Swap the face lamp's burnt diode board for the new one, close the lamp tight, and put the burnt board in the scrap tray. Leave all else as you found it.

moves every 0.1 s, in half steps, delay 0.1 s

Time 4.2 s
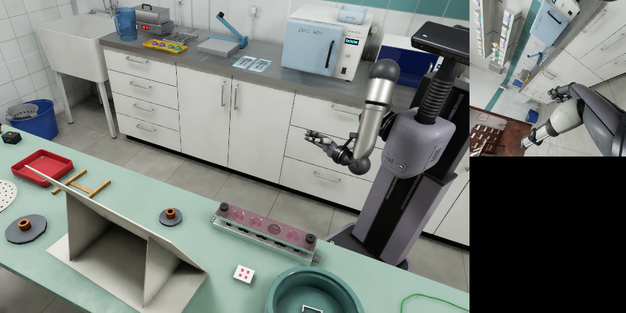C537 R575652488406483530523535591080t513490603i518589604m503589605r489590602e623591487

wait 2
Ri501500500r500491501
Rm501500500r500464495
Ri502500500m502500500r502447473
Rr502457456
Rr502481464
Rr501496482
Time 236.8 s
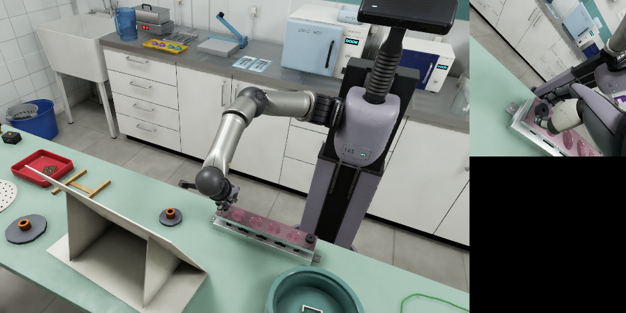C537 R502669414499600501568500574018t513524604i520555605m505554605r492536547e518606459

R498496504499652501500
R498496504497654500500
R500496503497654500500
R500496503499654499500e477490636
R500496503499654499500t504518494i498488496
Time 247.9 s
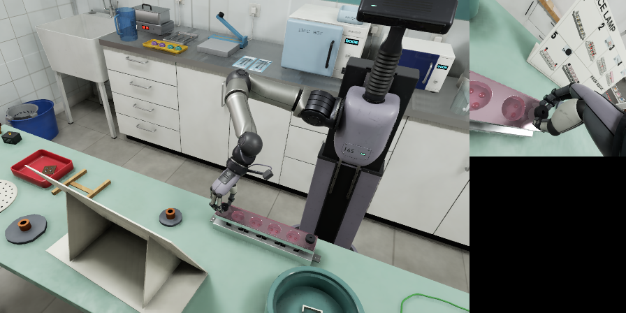C537 R502669414501600501415501447019t512521604i520552606m505554605r492534555e511608500

R503498500500606503500t504532486i497482493m499484492r500500497e514440400
R501498499501606501500
R501498499500606500500t504532486i496483493m500482492r500500498
R500498500499604501500r500500498
R501498501499604501500t506532486r500500498
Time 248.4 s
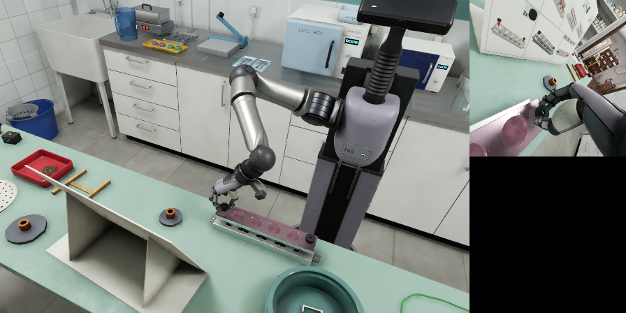C537 R501669414501600500401500517016t509522604i521549605m506554605r492534551e514599480

R503498500500600503500
R504498502501596501500t509532485r500500498
R504498502500590500500
R504498502500588500500t511532485m497480490r500501498
R504498502500588500500
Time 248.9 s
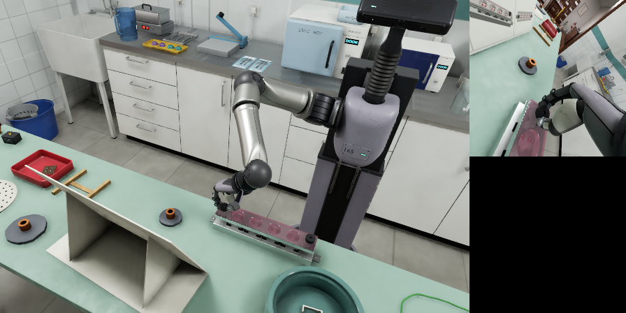C537 R501669414500600500432500574015t506523603i522549605m508555606r492534549e517598467

R504498502500588500500t514532486
R506498500500590500500e516510458
R506498500499590501500t516532485m494478489r500501499
R506498500499590501500
R507498499499584501500t518532485
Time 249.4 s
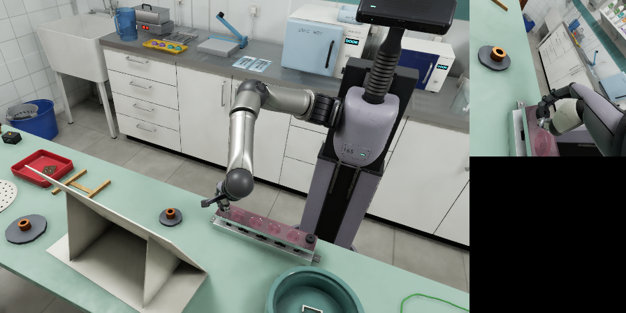C537 R501669414500600501487499599014t505524603i522548605m505555606r492536547e520601459

R506498500500562500500
Rt519531485i495484493m500480490
hold
Rt520531484i493484492m500480489
hold
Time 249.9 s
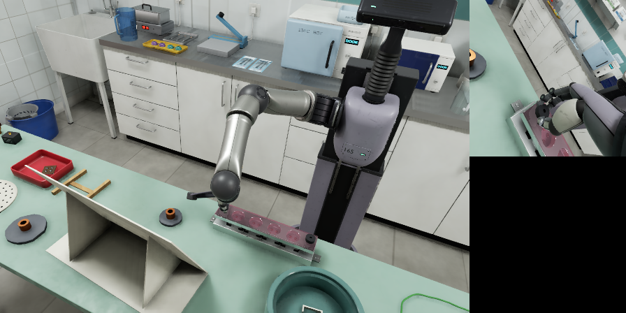C537 R502669414500600501513499599013t507525603i526547605m505555606r492536547e520603457

Rt519530485i490482491m499479489
R500496500t510516495i493489495m497488495
Rt499500500i500499500m499500500
R503494500t500499500i502501500m501501500
Rt501498500i501503500m500502500
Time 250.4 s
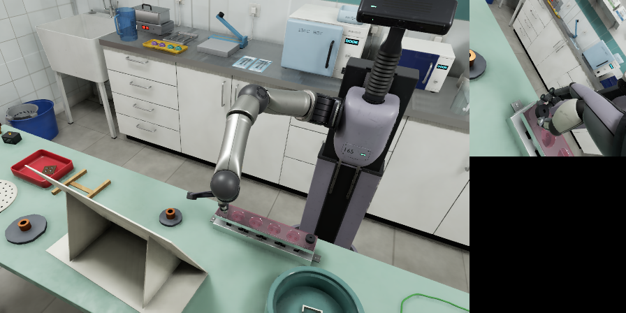C537 R502669414500600501513499599016t506524603i527549605m506557606r492536547e520603457

R503480500t502497500i501504500m500503500e506486500
R504456502t503492500i500512499m500506499r500499502e514466501
R506438503498486504500t504485501i497521499m500514499r500499504e525442504
R508432509500462511500t504479501i497524500m500520499r500498505e528428515
R509436513501440518500t503482501i496520501m500517500r500499505e534416525
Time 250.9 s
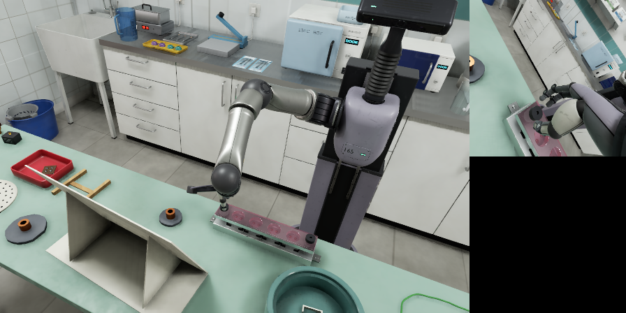C537 R502661414498600500507500600049t510509604i525570605m506571605r492534551e523596458

R512444519502426523500i496511501r500499504e531418537
R512448519502422523500t501495500i496504500r500500503
R513452520502420523500i497501500
R512452519502420523500t501500500
R512452519501418524500
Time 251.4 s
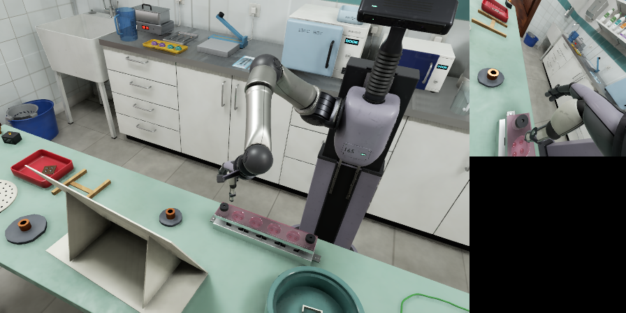C537 R503651418484599496456496590071t512498604i520581605m506581605r492534555e528582467

R512452519501418524500e501468584
R512452519501418524500e497478590
R512454519501420524500e494488596
R512454519501420524500
R512456519502424523500e485512604
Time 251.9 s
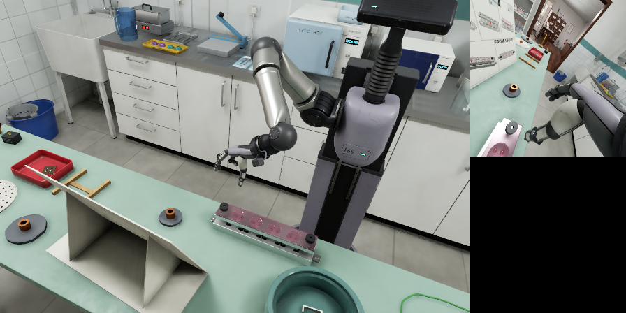C537 R505642421473595484416485553070t513498604i520581605m506581605r492534555e528577485

R512460516502432520500e465542601
R509470513501446516500e449570586
R505478509501460513500e447580563
R504486504500476508500e459568541
hold
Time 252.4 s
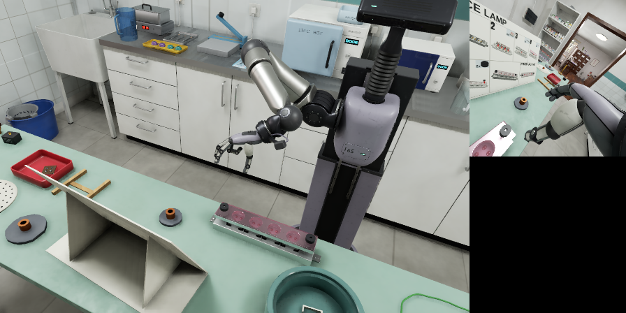C537 R506636424471592474405475519070t513498604i520581605m506581605r492534555e520588501

hold
R501498499
hold
R500498500500500500500
hold
hold
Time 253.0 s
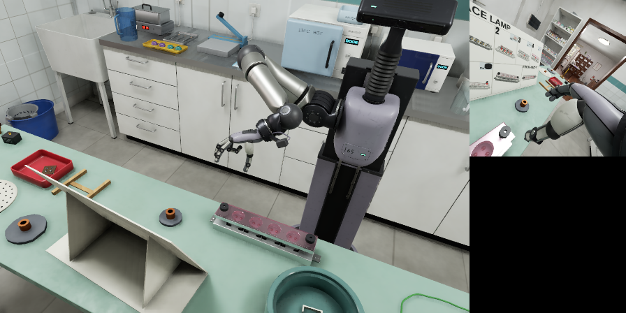C537 R506635424470592474405474517070t513498604i520581605m506581605r492534555e519590502

hold
hold
hold
hold
hold
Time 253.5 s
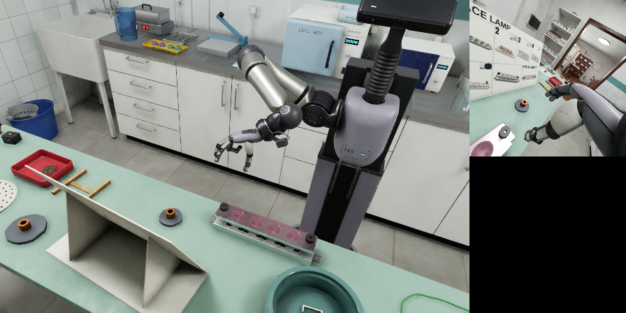C537 R506635424470592474405474517070t513498604i520581605m506581605r492534555e519590502

hold
hold
hold
hold
hold
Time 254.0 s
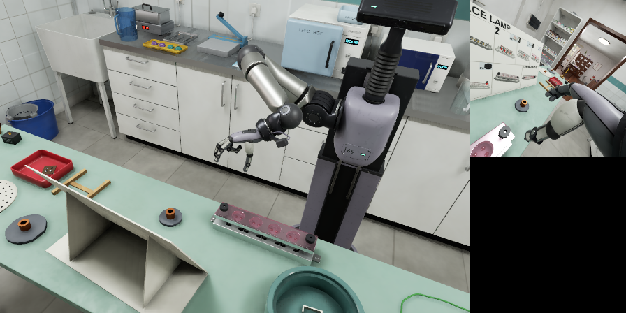C537 R506635424470592474405474517070t513498604i520581605m506581605r492534555e519590502

done
